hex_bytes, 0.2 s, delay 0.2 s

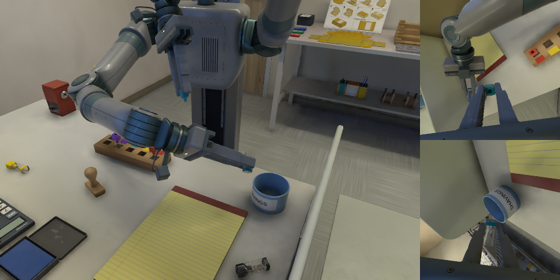R 90 415 537, 90 43 10, -39 66 64, 21. L -67 286 675, 19 82 -54, -50 55 66, 21. Base. Camera 531, 0 54 84, 100 -1 0

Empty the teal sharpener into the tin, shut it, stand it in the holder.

8237A98C881E89A77BFFF800800800800800800FF2800800800
